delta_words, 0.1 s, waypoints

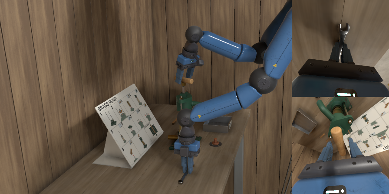R 149 394 1640, -21 94 28, -79 0 -61, 51. L 128 704 1355, 0 100 1, 92 1 -39, 13. Base. Camera 1497, -2 27 96, 100 6 0

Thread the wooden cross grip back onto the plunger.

R up 9 L near 1 tipaway 0 close 13 B500500500
